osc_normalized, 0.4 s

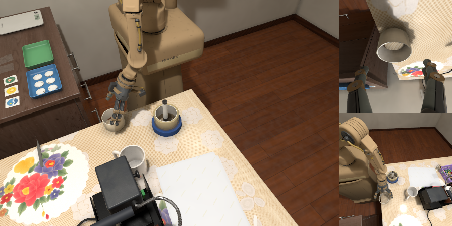R 283 -270 84, -5 -53 -84, 99 -10 0, 106, tips 0 -62 122, 10 61 124, -10 61 123. Camera 883 -314 738, -58 26 -77, 44 90 -2

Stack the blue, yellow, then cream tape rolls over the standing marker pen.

[-0.007, -0.009, -0.057, -0.016, 0.008, -0.013, -1.00, 0.000, 0.018, 0.006, 0.000, -0.006, 0.000, 0.000, -0.012, -0.003]
